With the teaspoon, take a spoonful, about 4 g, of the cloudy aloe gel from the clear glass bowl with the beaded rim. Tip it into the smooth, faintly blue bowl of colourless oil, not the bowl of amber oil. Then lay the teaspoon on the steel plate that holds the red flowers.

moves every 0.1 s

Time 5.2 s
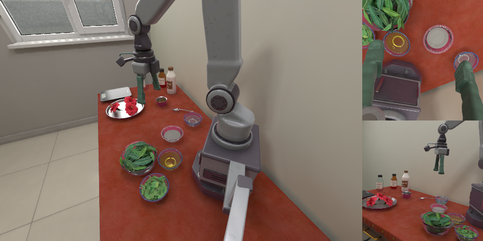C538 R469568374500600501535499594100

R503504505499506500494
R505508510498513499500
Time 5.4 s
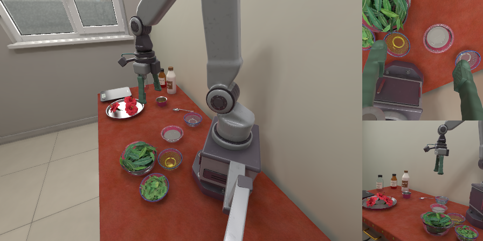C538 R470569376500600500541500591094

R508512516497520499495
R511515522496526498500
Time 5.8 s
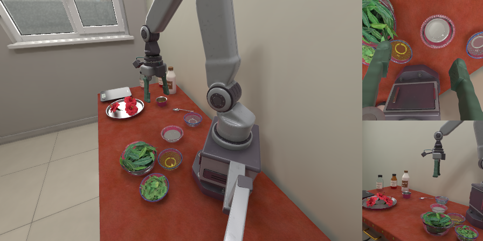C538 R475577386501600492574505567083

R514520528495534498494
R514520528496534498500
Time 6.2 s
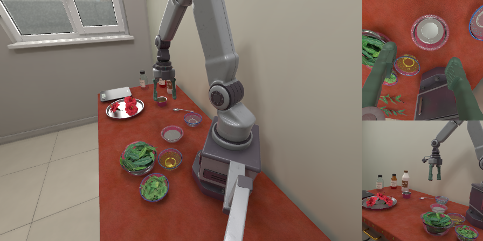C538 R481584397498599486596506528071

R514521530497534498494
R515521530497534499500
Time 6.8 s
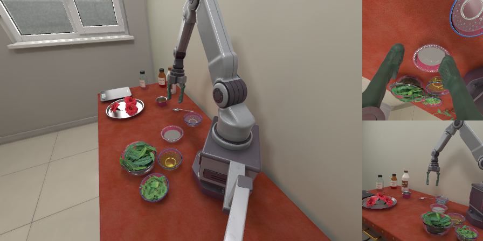C538 R492600419487598484585502447051

R516523533499534499493
R516524534499534499500
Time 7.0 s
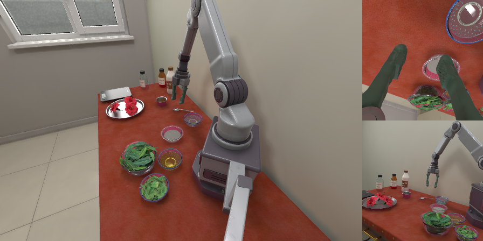C538 R495605426484598486568501427044

R516525535499534500493
R516526536499533501500
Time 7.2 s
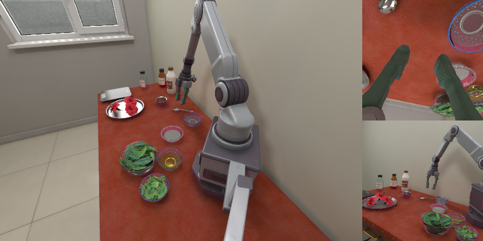C538 R499611434480597490547500412037

R517526536500533501495
R516524534500531500500
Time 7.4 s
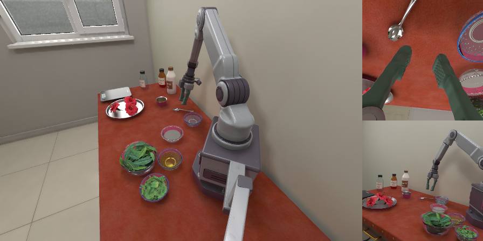C538 R503617442478597494524500403032

R514522530500528500500
R511517523500521501500
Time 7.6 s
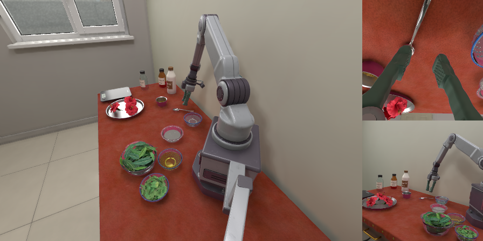C538 R505620446477597497508499400032

R507511516501514501500
R504506509501508500500
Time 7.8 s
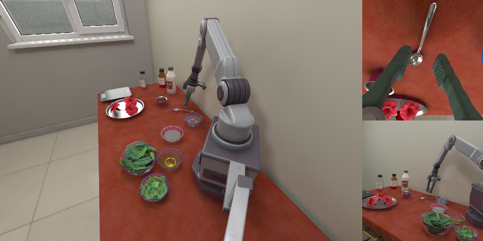C538 R507623451476597501495500400032

R501502503501503500497
hold
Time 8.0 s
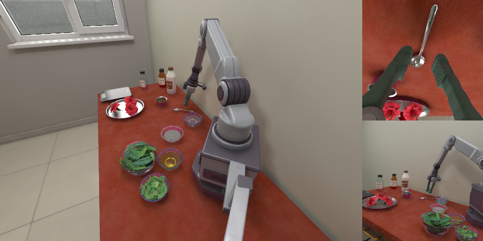C538 R507624451476597501494500400029

R500499500500500500500
R500500500
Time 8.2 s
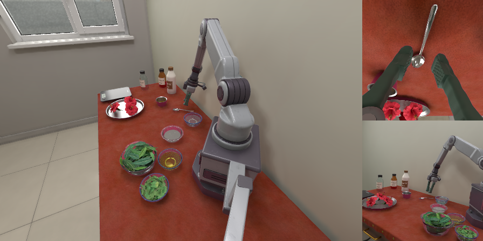C538 R507624451476597501494500400029

hold
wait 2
R499504500
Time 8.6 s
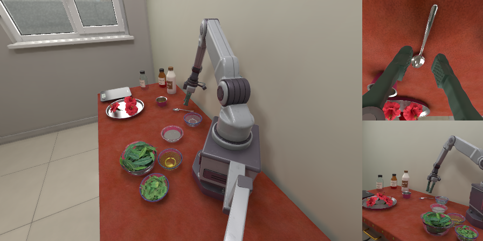C538 R507624451476597501494500400029

R499508500500500500497
R498515500
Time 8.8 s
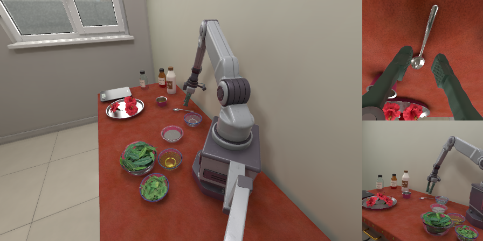C538 R507625451476597501494500400029

R497520499500500500495
R497522499
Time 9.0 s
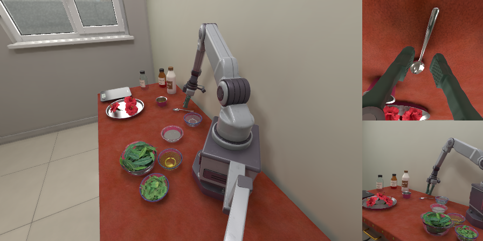C538 R506630451476597501494500400024

R498520500
R499517500
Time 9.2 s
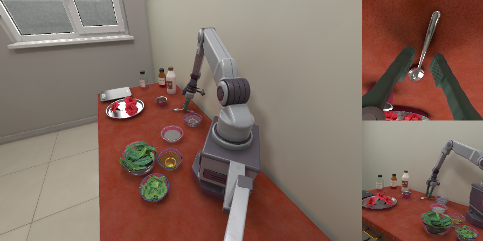C538 R506634451476597501494500400024

R500513500
R500509500
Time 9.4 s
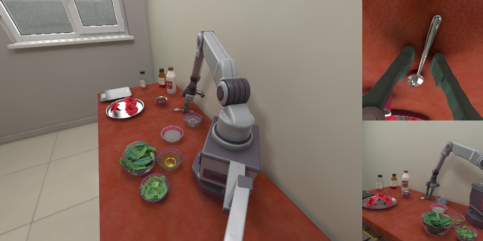C538 R505637451476597501494500400024

R500506500
hold
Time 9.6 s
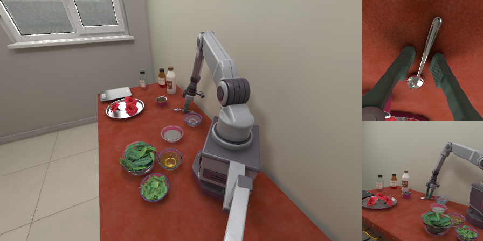C538 R505638451476597502494500400023

hold
R500504500500500500490
R500504500500500500490
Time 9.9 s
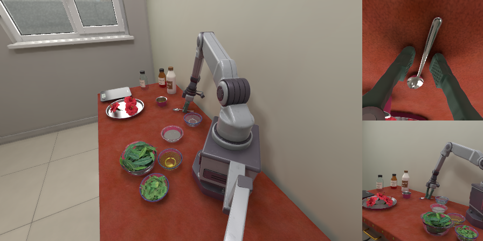C538 R505638451476597502494500400023

R500504500500500500490
R500504499499500500486
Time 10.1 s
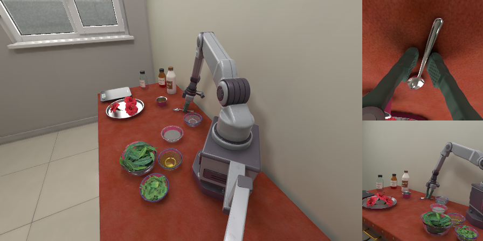C538 R505638451476597502494501400014

hold
hold
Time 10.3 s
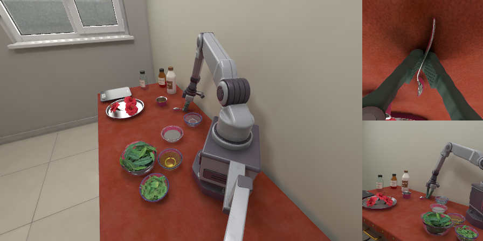C538 R506638451476597502494500400001

hold
hold
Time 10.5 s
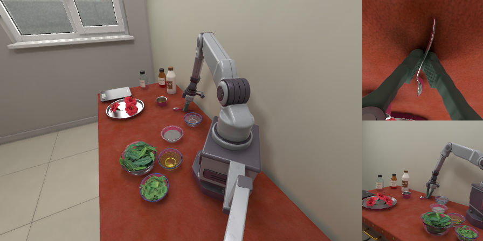C538 R506638451476597502494500400001

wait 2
R499499499
R499496498500499501500
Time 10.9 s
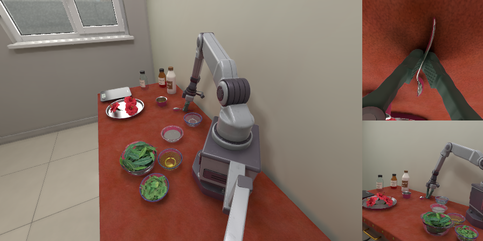C538 R505638451476597501494500400001

R496492497500497503500
R492489495500495505500
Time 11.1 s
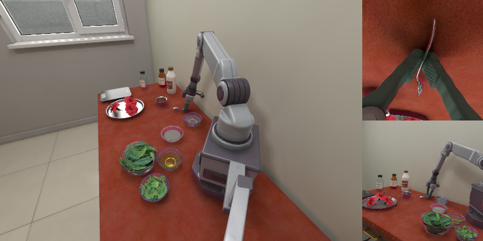C538 R505637450474597501496500400001

R487488492501492507500
R483489489502489510500
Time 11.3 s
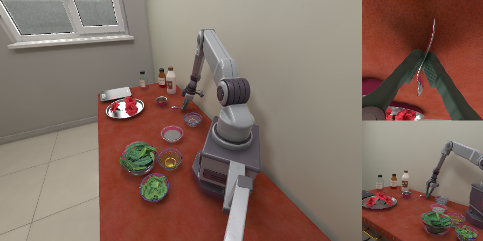C538 R502634448469595500502500400001

R481490488503487512500
R480491487503487513500
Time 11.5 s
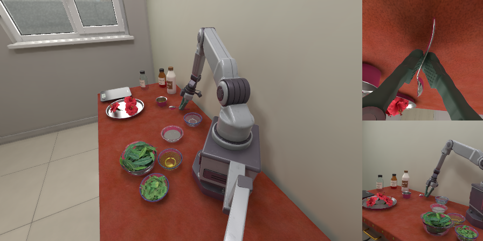C538 R499633446464593499509502400001

R479492487504488513500
R479494487505488514500
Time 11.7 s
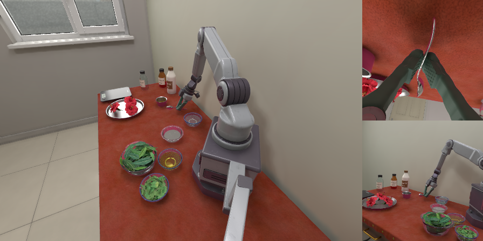C538 R494631444455589497518506402001

R479496487506489514500
R479498486508490513500
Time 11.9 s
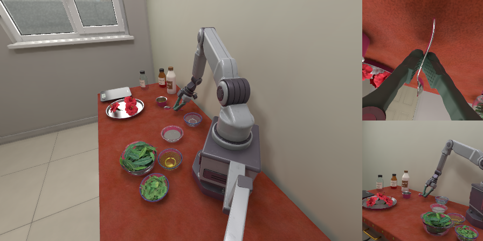C538 R489630440444583496527514405001

R478499486510490512500
R478500487511490512500
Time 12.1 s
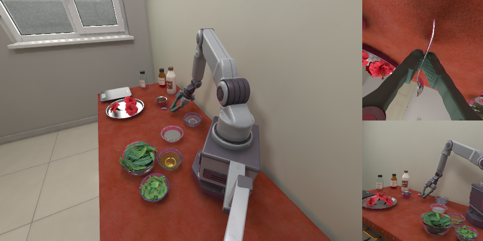C538 R484629437437578498532523408001

R478501487513491510500
R479501487514492508500
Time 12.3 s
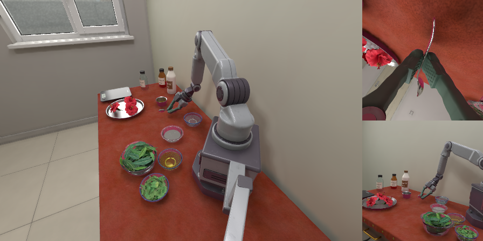C538 R479630434431573500536534413001

R480501487515492507500
R480501487516492505500
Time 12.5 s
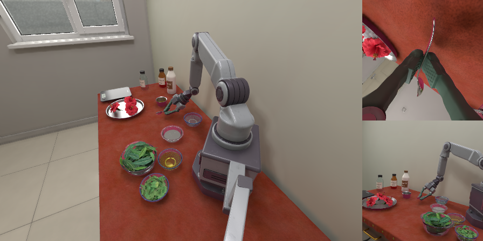C538 R474630431427569504539545420001

R481501488517493503500
R482501489517493501500
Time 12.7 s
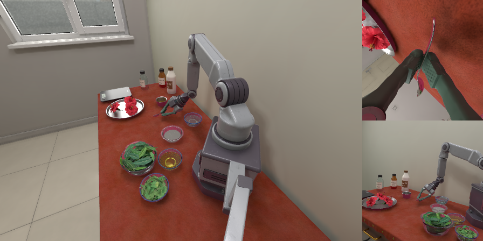C538 R470630428425566508541556428001

R484501490517493500500
R485501490517493499500
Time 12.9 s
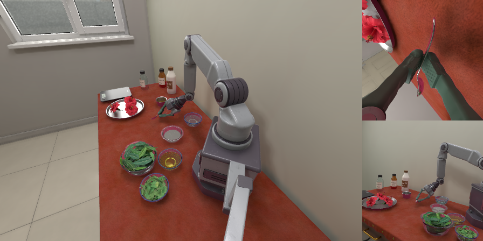C538 R467630426425565513545564438001

R486502491516493497500
R488503492515494496500
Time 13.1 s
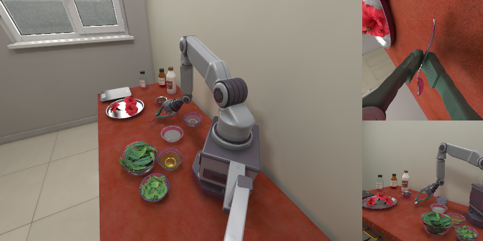C538 R463631424425564517549570449001

R491504494512495497500
R493507495509496498500
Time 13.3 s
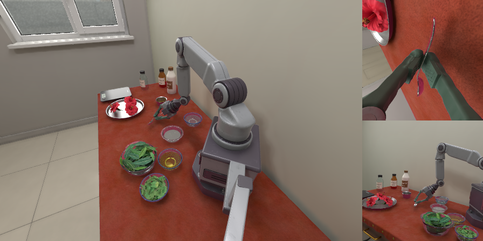C538 R461632422426564520553574458001

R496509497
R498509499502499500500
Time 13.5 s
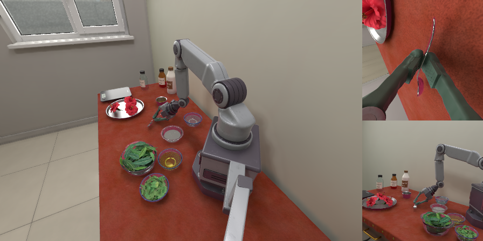C538 R460634422426564521554575462001

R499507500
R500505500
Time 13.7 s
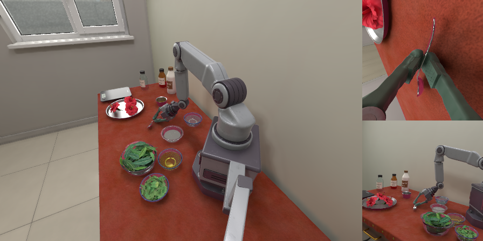C538 R460635421426564522554575462001

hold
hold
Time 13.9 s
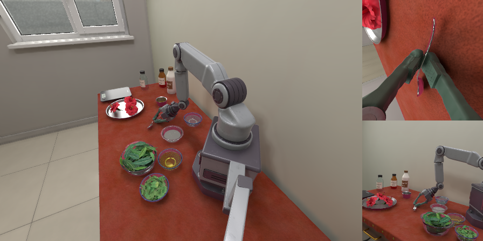C538 R460636421426564522554575462000

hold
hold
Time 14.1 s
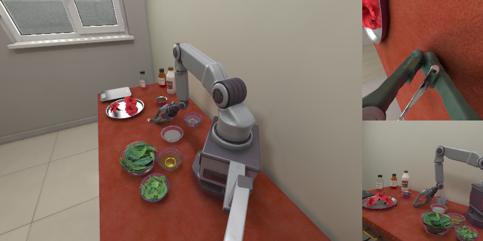C538 R460636421426564522554575462000

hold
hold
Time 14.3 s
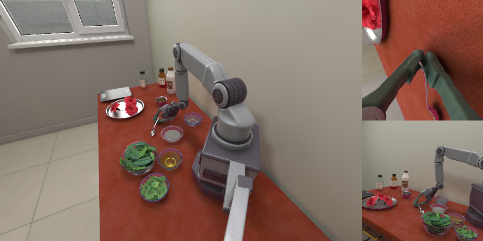C538 R460636421426564522554575462000

R500499499498499499497
R500499498496497497504
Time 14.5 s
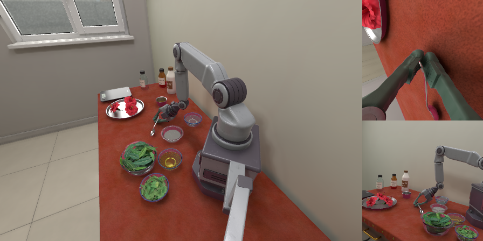C538 R460636421426565520555575462000

R500498497493495495500
R501496496490493493507
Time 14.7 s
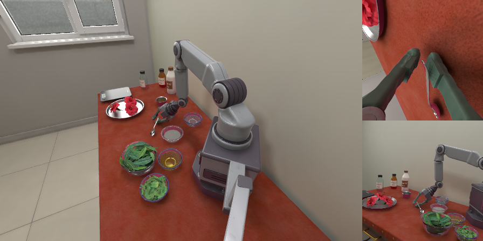C538 R460635421428568515559571460010

R501496494488492492500
R501497494487492492507
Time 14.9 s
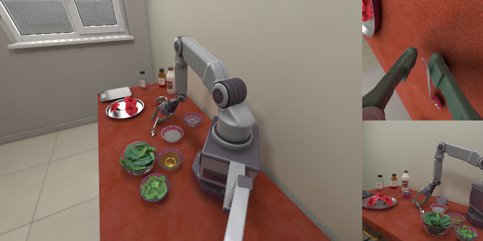C538 R460634419432573504565563458017

R500497494487492491500
R501498494488491491506
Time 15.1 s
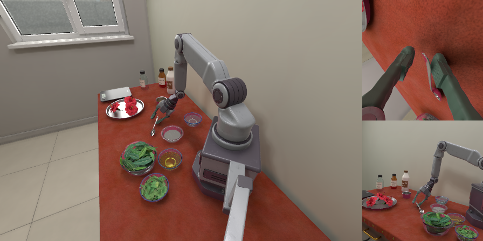C538 R460634418437577493572555457024

R501499494488491492500
R501499494487492491500
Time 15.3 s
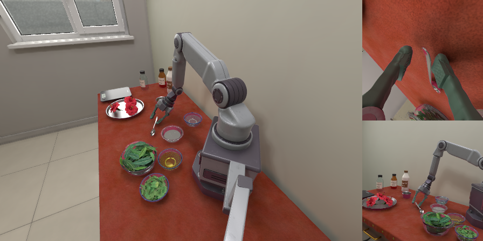C538 R461633417443580482578546458030

R502500492487492491500
R503501491487491491500
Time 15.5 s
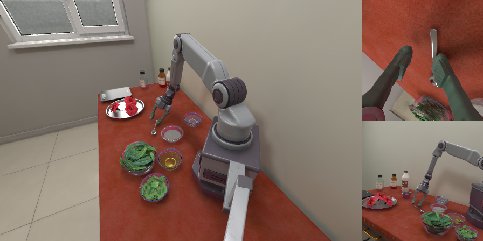C538 R461633416449581472583537458030

R504502491487491491500
R505502492488492491500
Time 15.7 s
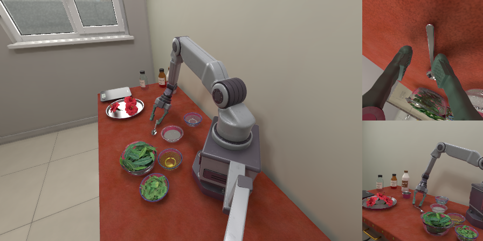C538 R461634415455581463587530460030

R505502492488492491500
R505501492488491491500
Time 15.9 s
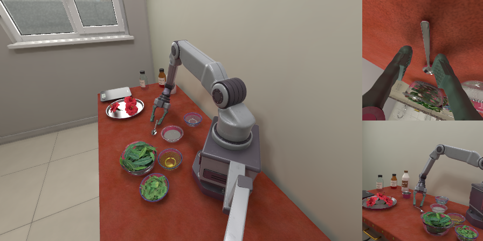C538 R463634413465580451592518465030

R505500492488492491500
R504500492489493492500
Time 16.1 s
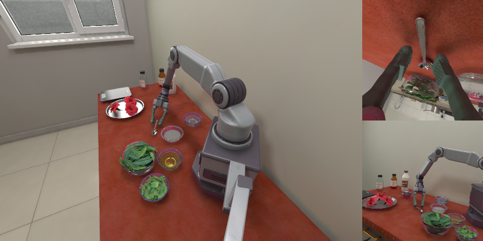C538 R464634411474577442595508469030

R503500494492494494500
R502500497495496496500
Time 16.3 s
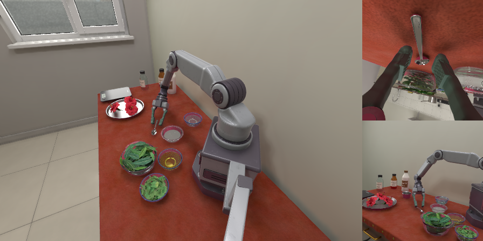C538 R464634410480575437596503473030

R501500499
hold
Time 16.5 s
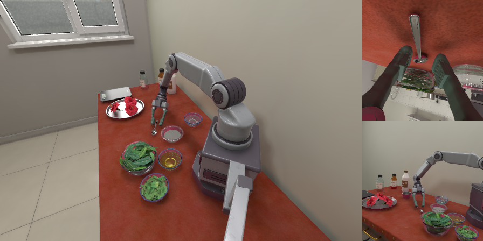C538 R465634409483573434597499475030

hold
R500500500
hold
R499500500500497500500
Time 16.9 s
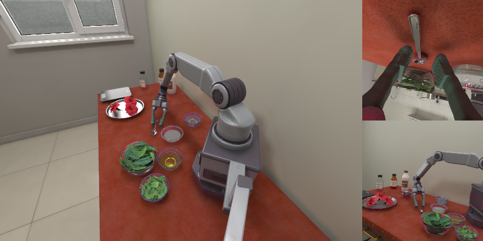C538 R465634409483573434597500475030

R497501500500494500495
R495501500501490500500
